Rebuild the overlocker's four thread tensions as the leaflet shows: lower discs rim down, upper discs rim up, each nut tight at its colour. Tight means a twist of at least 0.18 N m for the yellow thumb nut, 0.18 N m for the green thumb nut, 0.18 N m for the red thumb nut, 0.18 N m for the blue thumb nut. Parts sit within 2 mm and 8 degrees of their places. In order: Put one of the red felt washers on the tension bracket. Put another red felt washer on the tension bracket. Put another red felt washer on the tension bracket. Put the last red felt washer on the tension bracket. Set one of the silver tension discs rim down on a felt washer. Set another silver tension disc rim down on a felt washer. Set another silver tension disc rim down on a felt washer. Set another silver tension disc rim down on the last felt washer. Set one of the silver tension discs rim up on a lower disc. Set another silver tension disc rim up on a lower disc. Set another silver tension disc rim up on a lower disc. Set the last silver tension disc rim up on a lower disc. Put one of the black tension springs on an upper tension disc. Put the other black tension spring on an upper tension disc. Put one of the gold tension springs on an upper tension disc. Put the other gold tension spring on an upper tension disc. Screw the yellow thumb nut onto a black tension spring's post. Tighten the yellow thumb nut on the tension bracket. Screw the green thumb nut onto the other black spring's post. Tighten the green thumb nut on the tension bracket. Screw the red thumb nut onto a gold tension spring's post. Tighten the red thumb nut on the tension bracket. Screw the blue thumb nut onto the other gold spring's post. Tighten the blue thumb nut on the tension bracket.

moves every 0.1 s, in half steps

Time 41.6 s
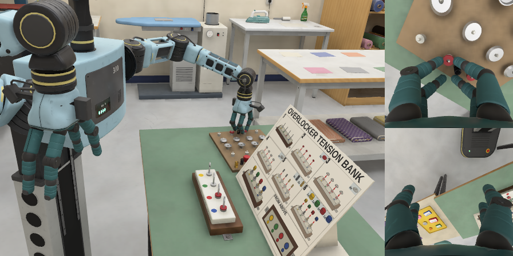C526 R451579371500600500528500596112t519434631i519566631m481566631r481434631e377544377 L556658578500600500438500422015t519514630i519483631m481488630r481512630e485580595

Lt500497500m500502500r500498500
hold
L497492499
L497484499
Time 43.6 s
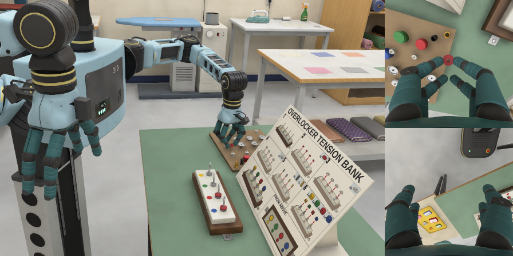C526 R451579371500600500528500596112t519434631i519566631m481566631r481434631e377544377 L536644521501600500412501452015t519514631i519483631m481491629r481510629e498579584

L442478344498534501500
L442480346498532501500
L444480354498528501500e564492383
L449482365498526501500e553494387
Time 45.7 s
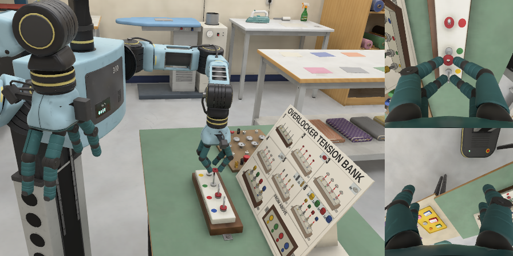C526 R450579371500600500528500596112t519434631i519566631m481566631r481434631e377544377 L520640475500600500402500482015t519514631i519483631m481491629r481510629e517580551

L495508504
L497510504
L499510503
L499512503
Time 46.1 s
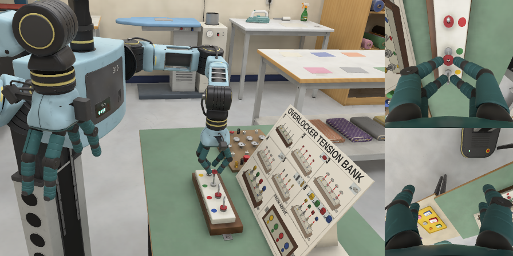C526 R450579371500600500528500596112t519434631i519566631m481566631r481434631e377544377 L520641475500600500402500482015t519514631i519483631m481491629r481510629e516580551

L499514503
L499518503
L499524503
L499530503
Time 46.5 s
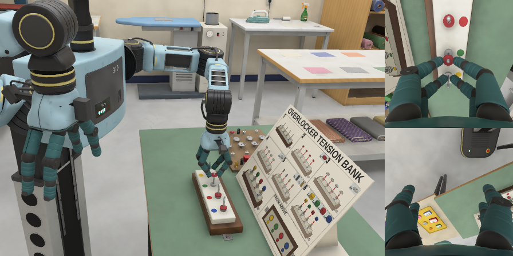C526 R450579371500600500528500596112t519434631i519566631m481566631r481434631e377544377 L520645475500600500402500482015t519514631i519483631m481491629r481510629e516581551

L499534503
L496534502
L496530502500500500500
L499522503i500504499
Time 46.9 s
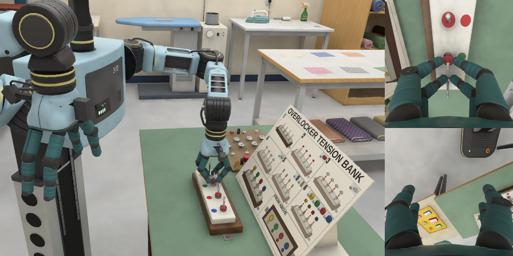C526 R450579371500600500528500596112t519434631i519566631m481566631r481434631e377544377 L520649475500600500402500482015t519514631i519483631m481491629r481510629e516584551

L499512503t500499500i500501500
Lt500501500i500499500m500499500r500501500
Lt500503500i500497500m500496500r500504500
Lt500505500i500495500m500494500r500506500
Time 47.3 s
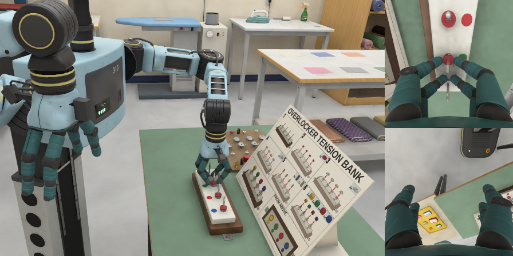C526 R450579371500600500528500596112t519434631i519566631m481566631r481434631e377544377 L520651475500600500402500482019t519516631i519481631m481489629r481511629e516585551

Lt500507500i500493500m500491501r500509501
Lt500505500i500497500m500492501r500508501
Lm500494501r500506501
Li500501500m500496501r500504501
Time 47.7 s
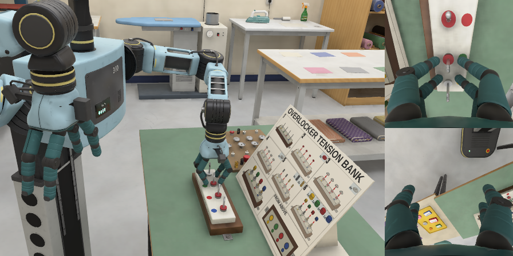C526 R450579371500600500528500596112t519434631i519566631m481566631r481434631e377544377 L520651475500600500402500482029t519522631i519477631m481480631r481520630e516585551

hold
Li500501500
hold
Lm500499500
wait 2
L500488509
L501474517500498500500
L507452539500494500500
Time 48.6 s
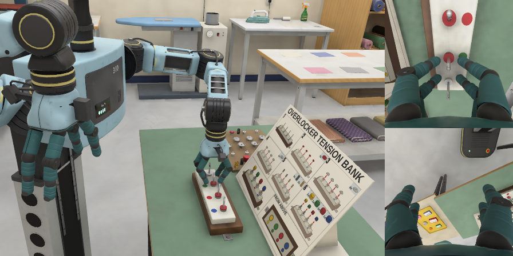C526 R450579371500600500528500596112t519434631i519566631m481566631r481434631e377544377 L520650475500600500402500482028t519522631i519478631m481478631r481521631e516584551

L512436563500488500500
L519430586500484500500
L523436604500478500500
L529462626500472500500
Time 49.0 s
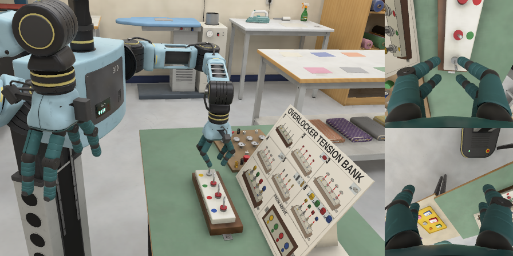C526 R450579371500600501528499596112t519434631i519566631m481566631r481434631e377544377 L523640487500600499403500474028t519522631i519478631m481478631r481521631e513580563

L532490642501466502500
L534514656503460501500
L533526664503456501500
L534532665503454501500
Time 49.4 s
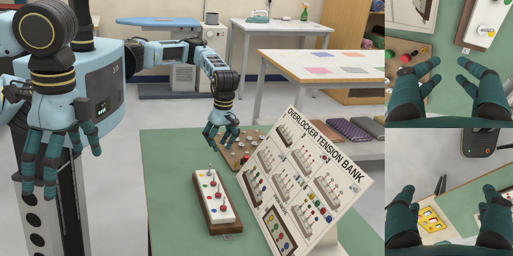C526 R450579371500600501528499596112t519434631i519566631m481566631r481434631e377544377 L528640509500600499410500456028t519522631i519478631m481478631r481521631e501579581

L534534665502454499500
L534534665502454499500
L534534665502454499500
L537532666503454501500
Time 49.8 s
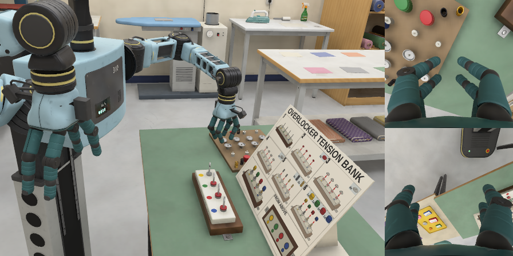C526 R450579371500600501528500596112t519434631i519566631m481566631r481434631e377544377 L533644532500600499422500437028t519522631i519478631m481478631r481521631e486579594

L536532664502456499500
L535532658502460499500
L532530647502464499500
L527524627502472499500
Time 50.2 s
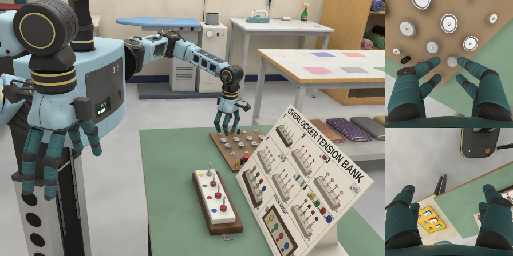C526 R451579371500600500528500596112t519434631i519566631m481566631r481434631e377544377 L539650560500600499441499420028t519522631i519478631m481478631r481521631e476578600

L523520604502478499500
L517516574502486499500
L510514549502490499500
hold
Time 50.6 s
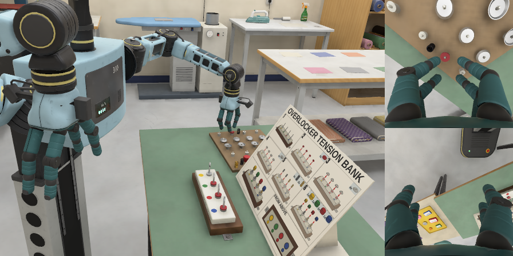C526 R451579371500600500528500596112t519434631i519566631m481566631r481434631e377544377 L542653574500600499449499414028t519522631i519478631m481478631r481521631e474578601

L501504511
hold
hold
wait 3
L498498496
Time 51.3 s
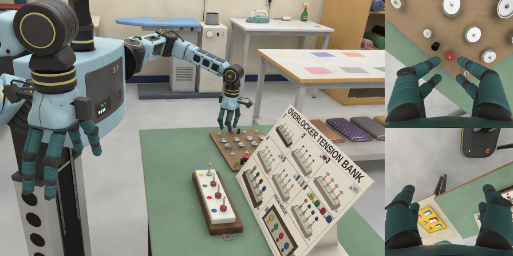C526 R451579371500600500528500596112t519434631i519566631m481566631r481434631e377544377 L542654575500600500450500413028t519522631i519478631m481478631r481521631e474578601

hold
hold
hold
hold
L498508501
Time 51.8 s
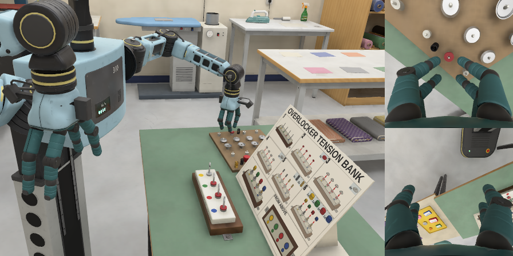C526 R451579371500600500528500596112t519434631i519566631m481566631r481434631e377544377 L543654574500600500450500413028t519522631i519478631m481478631r481521631e474578601

L496516502
L496522502
L498522501t500494500i500505500m500505500r500496500
L497516499
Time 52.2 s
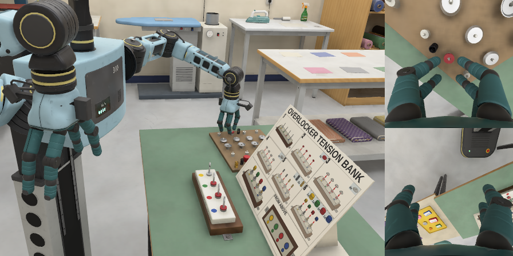C526 R451579371500600500528500596112t519434631i519566631m481566631r481434631e377544377 L542657575500600500450500414026t519521631i519479631m481479631r481521631e474578600

L497512499i500505500r500495500
Lt500496500i500505500m500505500r500496500
Lt500498499i500503499m500503499r500498499
Lt500497499i500505499m500504499r500497499
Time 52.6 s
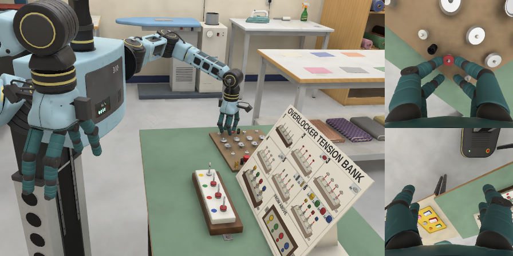C526 R451579371500600500528500596112t519434631i519566631m481566631r481434631e377544377 L542658575500600500450500413017t519516631i519483631m481484631r481516631e475579600

Lt500496499i500506498m500504499r500496499
Lt500496499
hold
L500500500
hold
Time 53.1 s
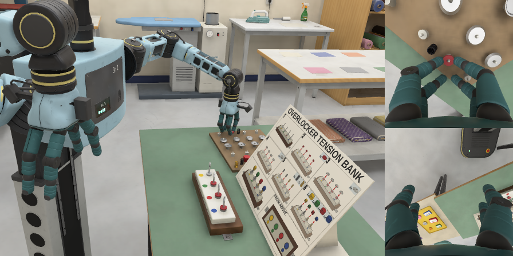C526 R450579371500600500528500596112t519434631i519566631m481566631r481434631e377544377 L542658575500600500450500413015t519515631i519484631m481489630r481512630e475579600

hold
L498492501
L498486501
L498474501
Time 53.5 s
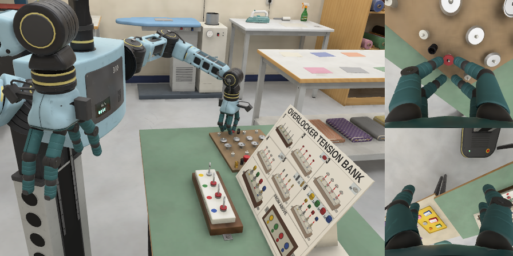C526 R451579371500600500528500596112t519434631i519566631m481566631r481434631e377544377 L542657575500600500450500414015t519515631i519484631m481489630r481512630e474578600

L496468497500502500500
L492464484500504500500
L487468464500508500500
L480472439500514500500
